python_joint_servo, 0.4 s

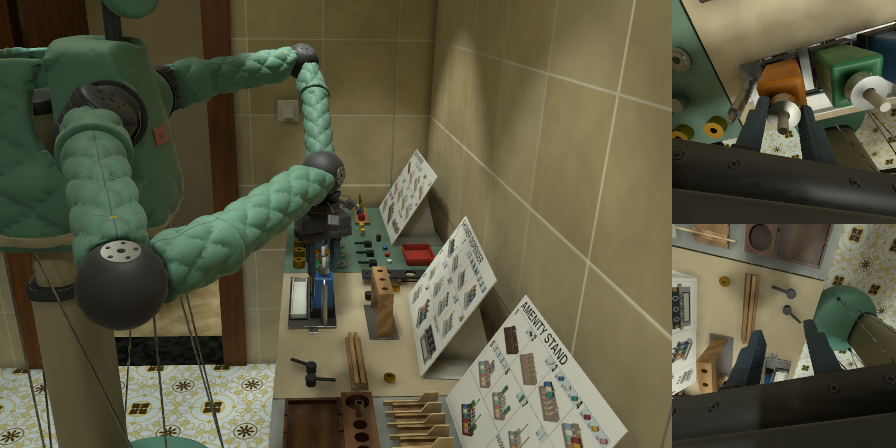R joints 54 70 -60 134 -102 95 126, 541 -323 311, 0 0 -100, -90 -43 0, 41. L joints 101 44 -134 128 72 -56 -121, 551 188 155, 1 0 -100, -47 -88 0, 32. Torso joints 848. Base. Camera 516 -1446 835, 4 93 -35, 100 -4 1
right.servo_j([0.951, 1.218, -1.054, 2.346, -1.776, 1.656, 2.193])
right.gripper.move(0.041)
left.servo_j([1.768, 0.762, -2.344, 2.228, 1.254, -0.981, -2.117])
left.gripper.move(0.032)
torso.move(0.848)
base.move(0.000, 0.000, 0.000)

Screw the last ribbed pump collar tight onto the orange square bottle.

right.servo_j([0.953, 1.217, -1.053, 2.348, -1.774, 1.660, 2.196])
left.servo_j([1.747, 0.779, -2.315, 2.228, 1.256, -1.006, -2.828])
left.gripper.move(0.000)
torso.move(0.847)
base.move(0.000, 0.000, 0.001)
